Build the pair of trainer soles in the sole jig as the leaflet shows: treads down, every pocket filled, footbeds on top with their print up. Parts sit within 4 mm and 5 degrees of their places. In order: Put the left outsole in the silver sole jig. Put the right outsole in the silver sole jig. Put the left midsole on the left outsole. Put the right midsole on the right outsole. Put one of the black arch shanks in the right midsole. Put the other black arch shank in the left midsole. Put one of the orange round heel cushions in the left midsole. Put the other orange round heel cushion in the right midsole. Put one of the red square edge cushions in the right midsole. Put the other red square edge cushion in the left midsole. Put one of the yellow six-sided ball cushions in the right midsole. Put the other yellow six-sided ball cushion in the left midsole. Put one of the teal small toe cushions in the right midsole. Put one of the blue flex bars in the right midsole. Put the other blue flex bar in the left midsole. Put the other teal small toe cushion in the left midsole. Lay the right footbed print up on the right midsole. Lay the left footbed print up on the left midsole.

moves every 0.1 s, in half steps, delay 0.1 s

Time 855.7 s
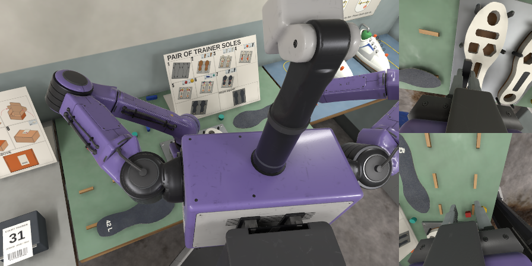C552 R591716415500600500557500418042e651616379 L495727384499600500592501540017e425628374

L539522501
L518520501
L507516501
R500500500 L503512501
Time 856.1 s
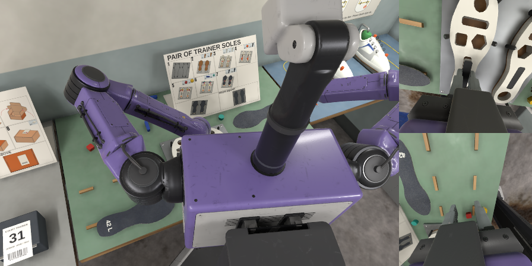C552 R592716416500600500554500416042e652616378 L504730384500600500592500540017e433630382

hold
hold
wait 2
L499502498500498500500
L497504499
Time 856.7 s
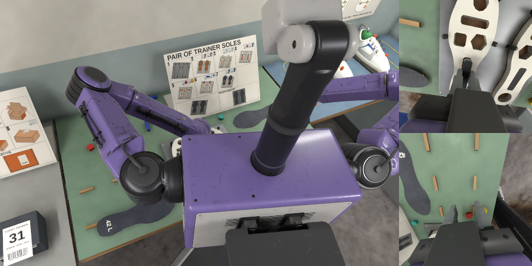C552 R592716416500600500554500416042e652616378 L505731384500600500592500540017e434631382

L499510498
L500514500
L500516500
L500514500
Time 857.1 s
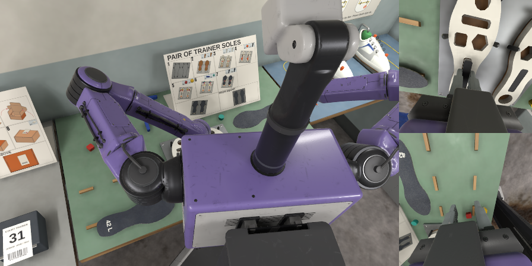C552 R592716416500600500554500416042e652616378 L504733384500600500591500541017e434632383

L500512500
L500510500500500500510
L500506500500500500507
hold
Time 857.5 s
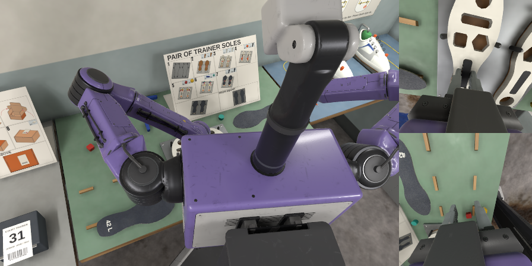C552 R592716416500600500554500416042e652616378 L504734384500600500591500540022e435633383

hold
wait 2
L499488498
L496474502e487488490
L489460515500504500500
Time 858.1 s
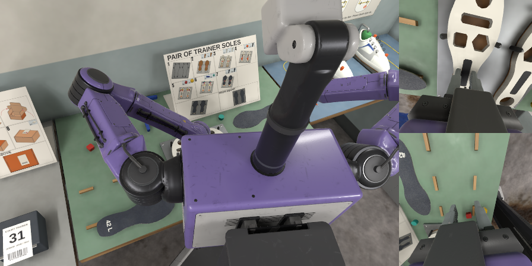C552 R592716416500600500554500416042e652616378 L504734384500600500591500540024e435633383

L478454535500508500500
L461462566500516500500
L444474595500522500535e457488464
L431488615500526500500e460502467
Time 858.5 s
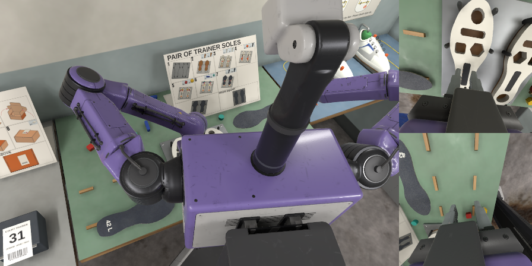C552 R592716416500600500554500416042e652616378 L501728390500600500593500536024e431629380

L423494627500530500500e461510469
L418498632500530500500e474514478
L417500634500532500500e484516487
L415500635500532500500e491520495
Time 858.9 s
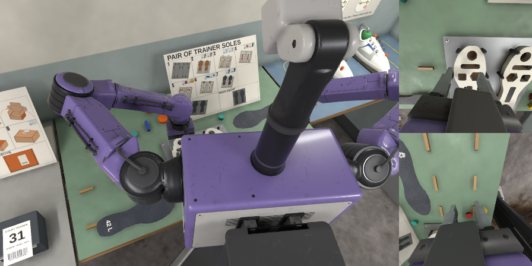C552 R592716416500600500554500416042e652616378 L489727409500600500598500522059e425630375

L415500635501532502500e502518504
L415498635501532502500e509522511
L417498634503532501500e516524517
L417498634502532499500e523530523
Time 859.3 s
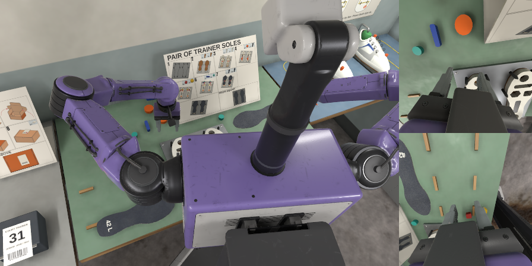C552 R592716416500600500554500416042e652616378 L476727429500600499600500505059e425633375

L418500636502532499500e535532533
L417500634502532499500e545538540
Re502500499 L421504633503532501500e560544544
L430514618503528501500e567550546
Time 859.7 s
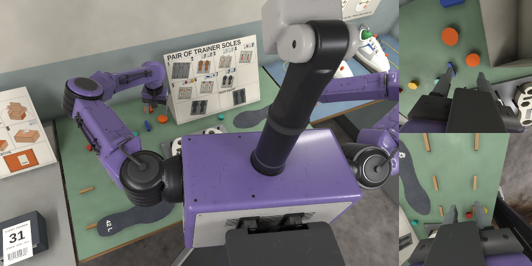C552 R592716416500600500554500416042e652616378 L465727447500600499600500491059e429637379

L441528598503524501500e573556545
L459538567503516501500e561552533
L476542540e546548522
L489536520e529530512
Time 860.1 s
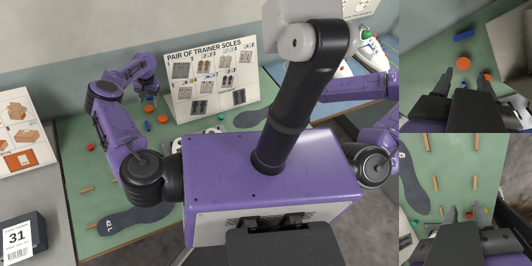C552 R592716416500600500554500416042e652616378 L455731464501600499597499477059e439645386

L497528508e516522506
L499520503
hold
L500508500500500500500
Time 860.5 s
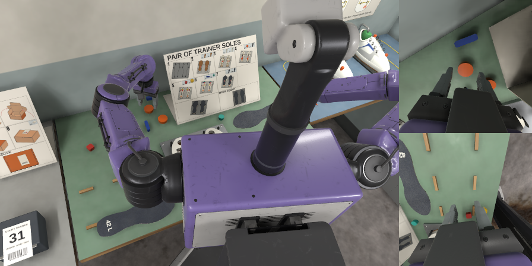C552 R592716416500600500554500416042e652616378 L454735465500600500597500476059e443650387

hold
hold
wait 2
L503508501500502500500
L503516501
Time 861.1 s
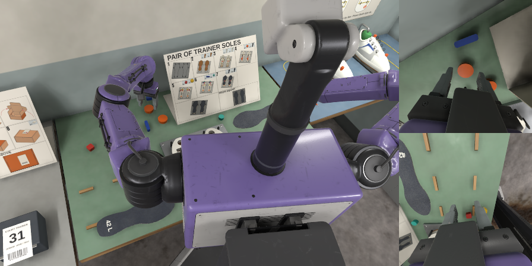C552 R592716416500600500554500416042e652616378 L454736465500600500597500476059e444650388

L503524501500504500500
L503526501
L500524500
L500518500
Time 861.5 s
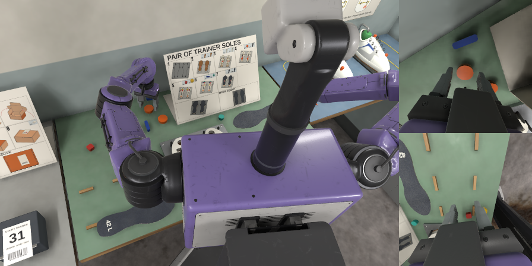C552 R592716416500600500554500416042e652616378 L454738465500600500597500474059e445652388

hold
L500504500
L500502500
L500502500500500500460
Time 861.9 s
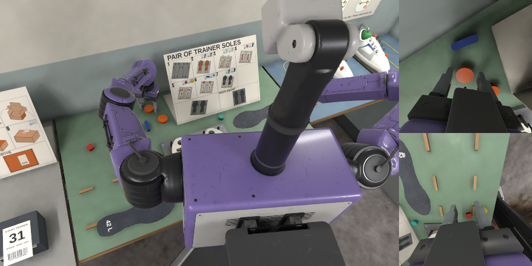C552 R592716416500600500554500416042e652616378 L454741465500600500596500474059e447654388

L500500500500500500460
L500500500500500500460
L500500500500500500490
L500500500500500500490
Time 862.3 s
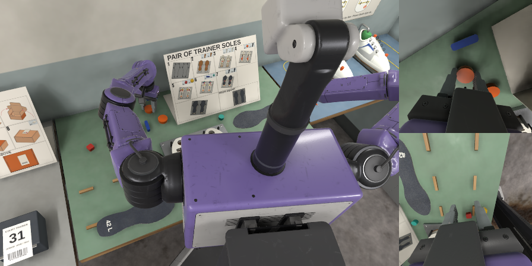C552 R592716416500600500554500416042e652616378 L454741465500600500596500474040e447654388

L500500500500500500490
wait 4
L500486500
L501472497
L503444492
L508426484500502500500
L521422461
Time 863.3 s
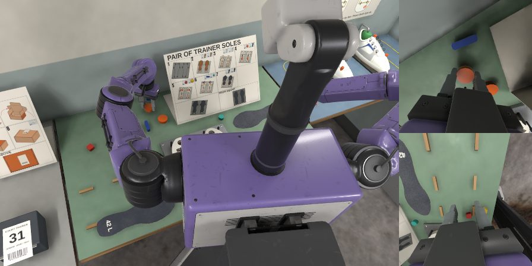C552 R592716416500600500554500416042e652616378 L454738465500600500596500474040e445651388

L536432435498506501500e428440463
L552454407497508499500
L564474384497510499500
L572488372497512499500
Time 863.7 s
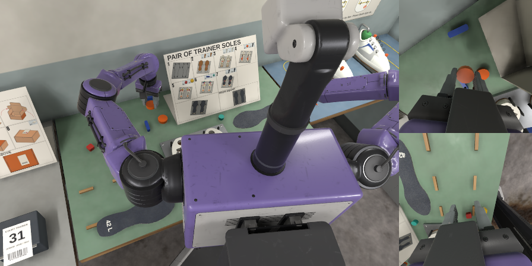C552 R592716416500600500554500416042e652616378 L459727458499600501596501472040e435642383

L576496366497512499500e447470455
L577500364497512499500e459478463
L577500364497512499500e464480465
L577500364499512498500e473482472
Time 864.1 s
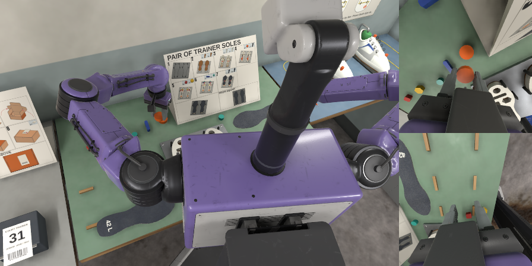C552 R592716416500600500554500416042e652616378 L468726442500600501594501467040e426636376

L578500365500512500500e481486480
L577500364500512500500e488488486
L577500364498512501500e496492495
L576500364497512499500e503494501
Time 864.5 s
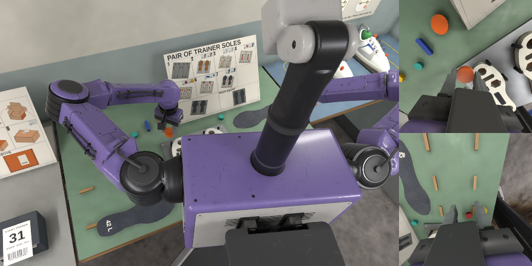C552 R592716416500600500554500416042e652616378 L481726419500600501592501460040e422634373

L576500366497512499500e511496511
L576500366497512499500e518498518
L576500366497512499500e529496529
L576500366500512500500e540502538
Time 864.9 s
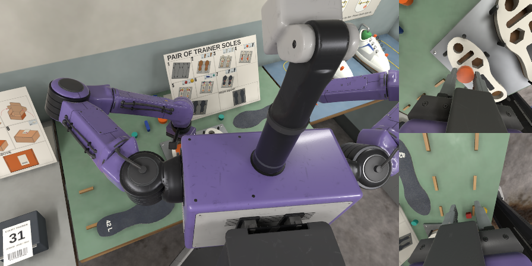C552 R592716416500600500554500416042e652616378 L492726402500600500589500455040e423633373

L575500367500512500500e552506546
L571504373500510500500
L563508387499510498500
L548516413
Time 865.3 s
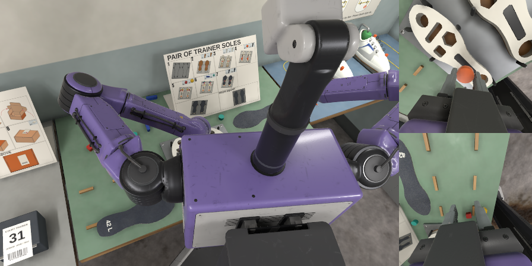C552 R592716416500600500554500416042e652616378 L504726382499600500587501450040e430633380

L532520441499506498500
L517522467
L508522484
L502516495
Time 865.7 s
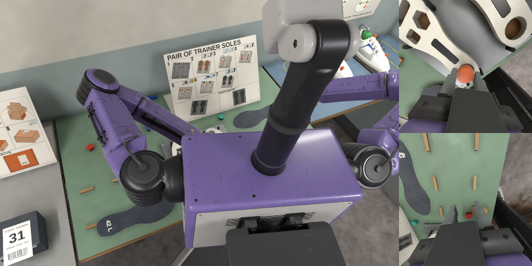C552 R592716416500600500554500416042e652616378 L511728369500600500585500447040e438636386

L502512499
hold
hold
hold
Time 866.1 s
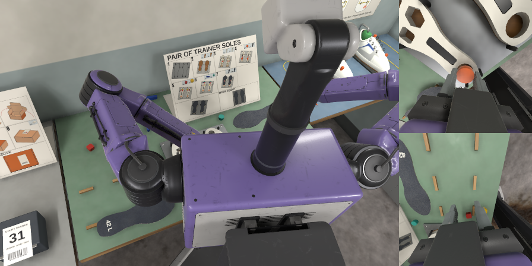C552 R592716416500600500554500416042e652616378 L512731368500600500584500446040e440637386

hold
L498502501
L498504501
L498510501
L498512501e500514500
L500516500e502518499
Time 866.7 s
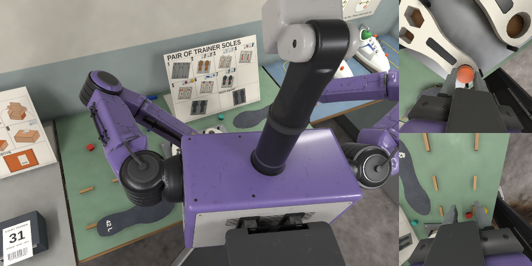C552 R592716416500600500554500416042e652616378 L512732368500600500584500446040e439638386

L500516500
L499512498498500501500
L500510500498500501510
L500506500500500500507
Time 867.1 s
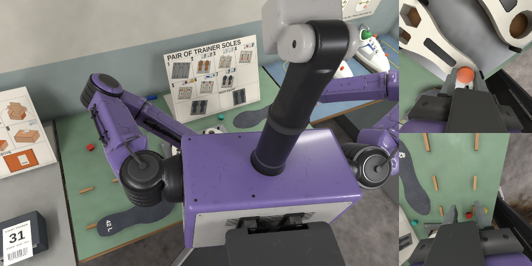C552 R592716416500600500554500416042e652616378 L512734368500600500584500446040e440640386

hold
hold
hold
hold
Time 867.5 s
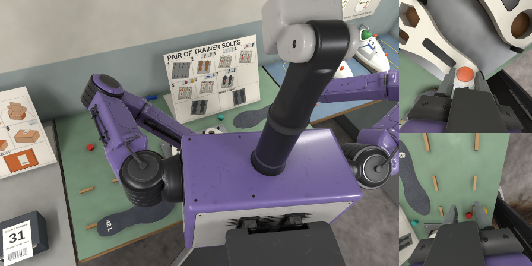C552 R592716416500600500554500416042e652616378 L512735368500600500584500446047e440641386

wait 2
L500486500
L499472503
L493458514500506500500
L485454532500512500500e468462481
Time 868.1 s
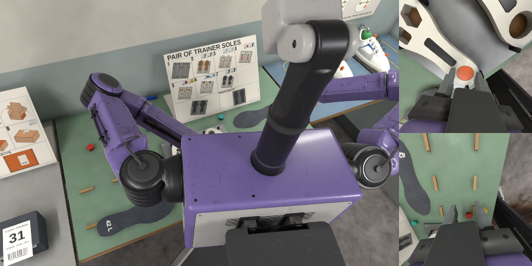C552 R592716416500600500554500416042e652616378 L512733368500600500584500446047e439639386

L471462560500524500500e452468468
L457476589500532500512e444476460
L444488615500542500500e440482456
L437494630500548500500e447494457
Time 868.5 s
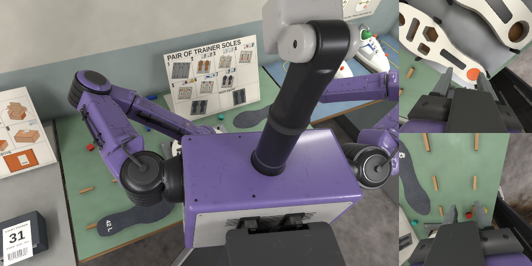C552 R592716416500600500554500416042e652616378 L507727377500600500577500436059e434634382

L432498639501552502500e454498463
L430500644501552502500e464504470
L430498644501554502500e476508480
L430500644500554500500e486512488
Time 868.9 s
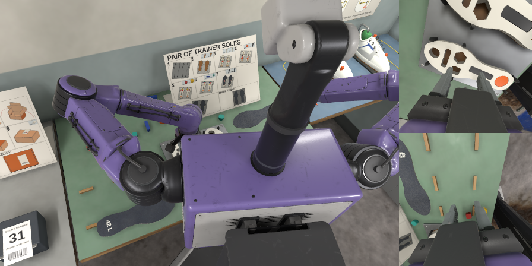C552 R592716416500600500554500416042e652616378 L497727398500600500558500419059e426634376

L430500644500554500500e494514496
L430500644502554499500e504514505
L428498645502554499500e512520512
L427500643503554501500e518524518
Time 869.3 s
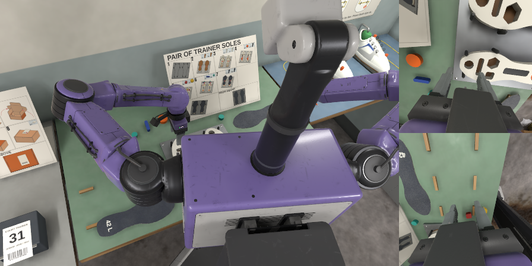C552 R592716416500600500554500416042e652616378 L486727420500600499533499406059e425635375

L428498639503552501500e523524523
L429502631503550501500e530528524
L440514616502544499500
L456526596502536499500
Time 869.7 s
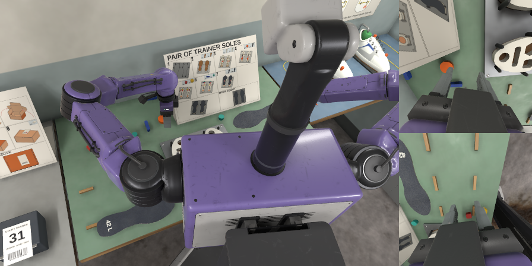C552 R592716416500600500554500416042e652616378 L475727440500600500507500400059e428639378

L474538567502524499500
L486540540503514501500
L495536519
L499530507
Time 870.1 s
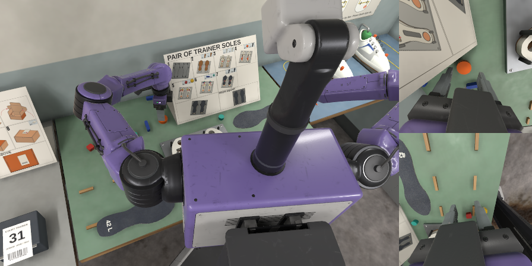C552 R592716416500600500554500416042e652616378 L470732451500600500494500400059e433644382

L501520502
L501514502
hold
hold
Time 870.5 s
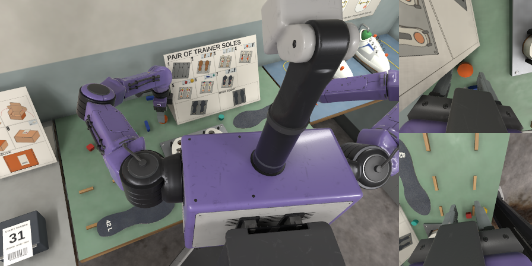C552 R592716416500600500554500416042e652616378 L470735451500600500493500400059e435646383

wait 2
L501508497
L501516497
L501526497
L501528497
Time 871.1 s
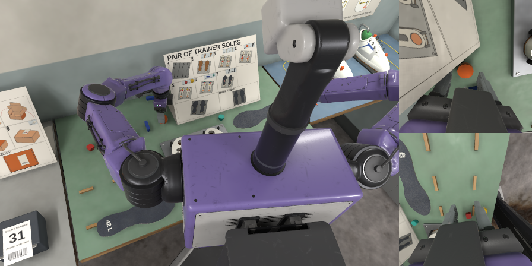C552 R592716416500600500554500416042e652616378 L470737451500600500493500400059e435646383

L499524498
L499518498
L500512500
Le503510501
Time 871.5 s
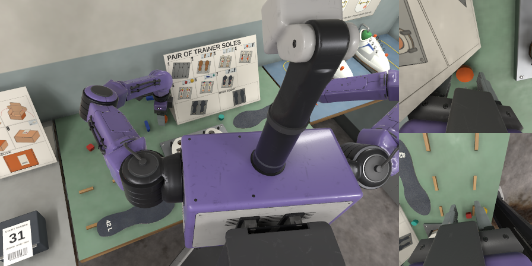C552 R592716416500600500554500416042e652616378 L470740451500600500493500400059e436648384

hold
L500500500500502500460
L500500500500502500460
L500500500500500500460
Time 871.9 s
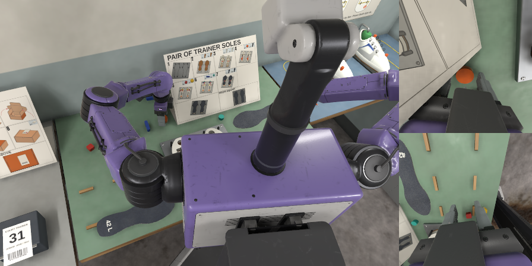C552 R592716416500600500554500416042e652616378 L471741451500600500493500400044e436649384

L500500500500500500490
L500498500500500500490
L500498500500500500490
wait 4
L500488500
L501474497
L504450494500498500500
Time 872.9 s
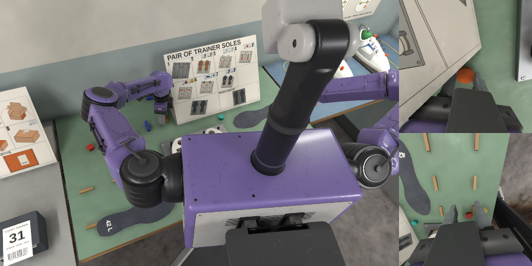C552 R592716416500600500554500416042e652616378 L471741451500600500493500400040e436649384

L508432488500496500500
L519426473498490501500e475460487
L531434455497484499500
L551454435497476499500
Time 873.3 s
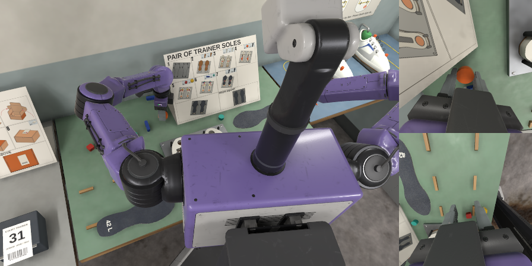C552 R592716416500600500554500416042e652616378 L472732450500600501495501400040e434644382

L567472422497470499500
L586486414498464501500
L599494411498460501500e509480507
L609498409500458500500
